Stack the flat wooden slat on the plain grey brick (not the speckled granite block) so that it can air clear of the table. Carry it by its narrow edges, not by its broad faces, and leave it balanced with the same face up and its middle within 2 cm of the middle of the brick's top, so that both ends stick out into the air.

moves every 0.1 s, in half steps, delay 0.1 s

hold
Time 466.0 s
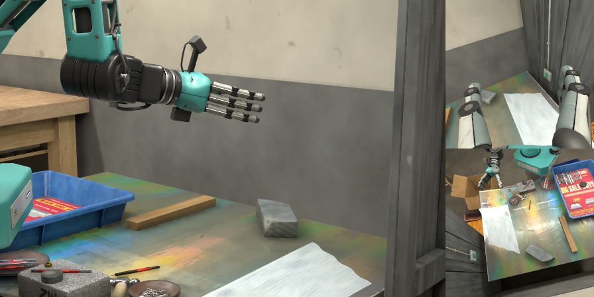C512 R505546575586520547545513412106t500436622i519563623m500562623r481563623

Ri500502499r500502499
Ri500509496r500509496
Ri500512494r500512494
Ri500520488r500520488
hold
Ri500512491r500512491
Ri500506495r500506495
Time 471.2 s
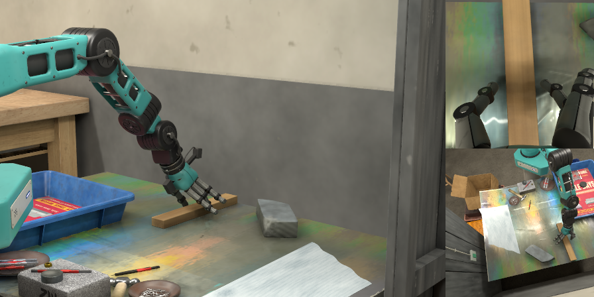C512 R481632704539585537577493436054t500464622i519582612m500533623r481582612

Rt500510500m500489500
Rt500505500m500499499
Rt500510498i500503497m500485495r500503497
Rt500522493i500501499m500467485r500501499
Rt500532486i500498501m500453471r500498501
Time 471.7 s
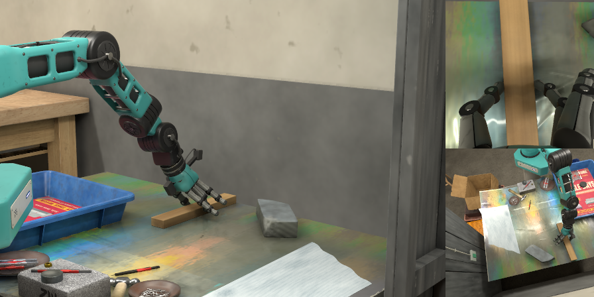C512 R481632704539585537577493436038t500472622i519582612m500524623r481582612

Rt500532485i500496503r500496503
Rt500534484i500496503m500455471r500496503
Rt500533485i500498502m500455472r500498502
R501496502i500499501r500499501
R501478502
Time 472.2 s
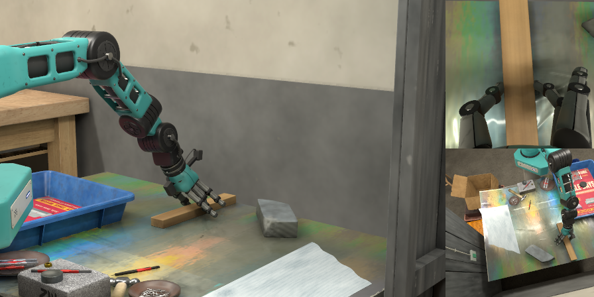C512 R481632704539585537577493436035t500473621i519575617m500523622r481575617

R502454499
R507428496500502500500t500532486m500456473
R518410490500506500500
R540414478500512500500
R563432466500516500500
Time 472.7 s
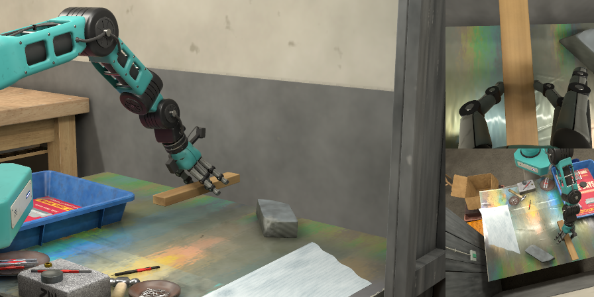C512 R486614701540585535574493433035t500473621i519575617m500523622r481575617

R583460457500518500500
R592486452500518500500
R597502447500520500500
R597506447500520500500
R593508449500518500500
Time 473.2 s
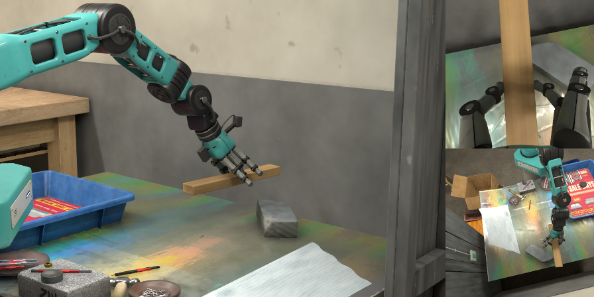C512 R513610687546585527559493420035t500473621i519575617m500523622r481575617

R584506454500514500500
R568504463500510500500
R551504472
R526502486500502500500
R509500495
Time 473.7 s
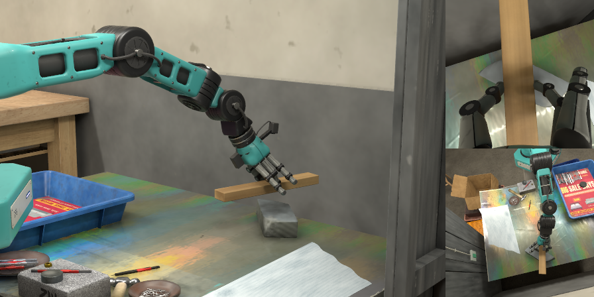C512 R527611679547585524554493416035t500473621i519575617m500523622r481575617

hold
hold
hold
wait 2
R499498503
hold
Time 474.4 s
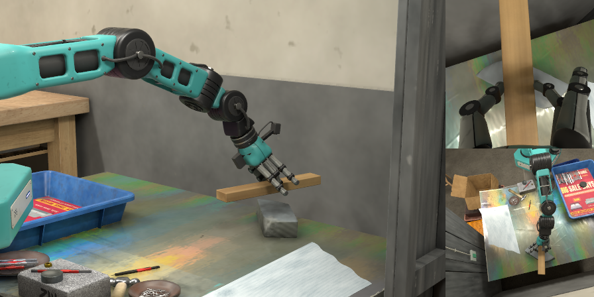C512 R527611680547585524554493416035t500473621i519575617m500523622r481575617

hold
hold
R510518497500496500500
R516536496500494500500
R514544497500494500500
R509538500
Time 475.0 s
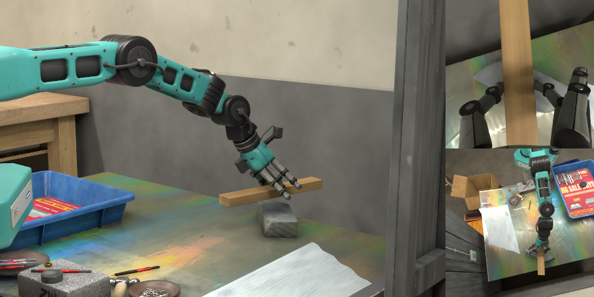C512 R529617679547585525557493418035t500473621i519575617m500523622r481575617

R506532499
R503522501
R500512500
hold
hold
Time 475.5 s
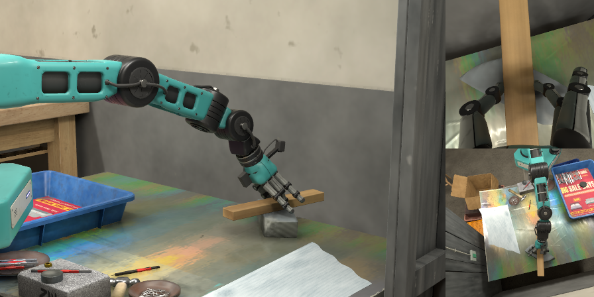C512 R530622679547585526557493418035t500473621i519575617m500523622r481575617

Rt500517495m500474491
R499502498t500500501m500499500
Rt500499500m500500501
R500500500m500500499
Rt500500499m500500499
R500498500t500500499m500500499
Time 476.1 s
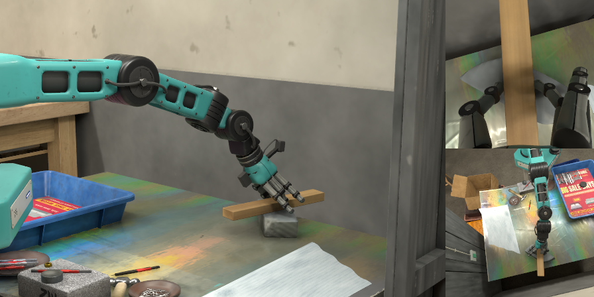C512 R530621679547585525557493418040t500471621i519575617m500526623r481575617

R500486500t500496500i500501500m500504500r500501500
R500468500t500491500i500505496m500510500r500505496
R498444496t500487500m500513500
R493426495t500486500i500507494m500513500r500507494
R485414490t500487500i500508494m500512500r500508494
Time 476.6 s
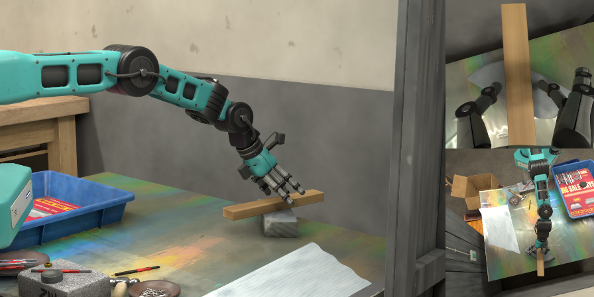C512 R529610679547585526557493418061t500461621i519579614m500537623r481579614

R476414486t500487500m500512500
R471418480t500487500i500505496m500512500r500505496
R468432479t500487500m500512500
R473444480t500487500m500512500
R481460485t500490501m500512500
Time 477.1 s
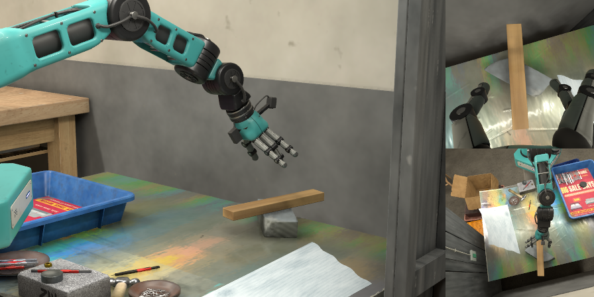C512 R522591674547585526557493418096t500444622i519586609m500554623r481586609

R489478492t500494501
Rt500496500
hold
R500500500
hold
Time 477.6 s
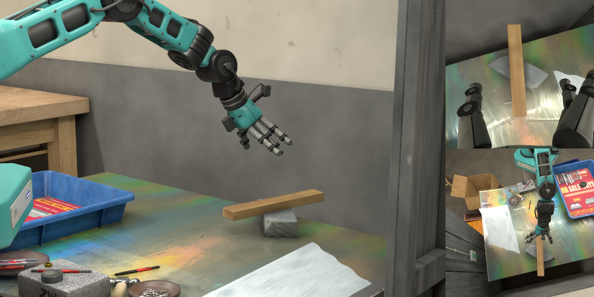C512 R521588673547585525557493418106t500436622i519586608m500563623r481586608

hold
hold
hold
hold
hold
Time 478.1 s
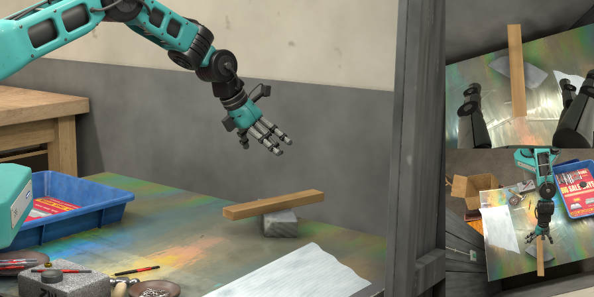C512 R521588673547585525557493418106t500436622i519586608m500563623r481586608

hold
hold
hold
hold
hold
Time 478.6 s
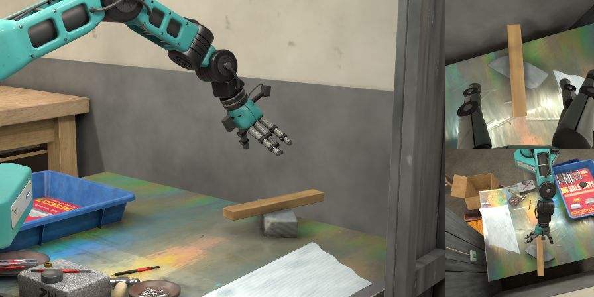C512 R521588673547585525557493418106t500436622i519586608m500563623r481586608

done
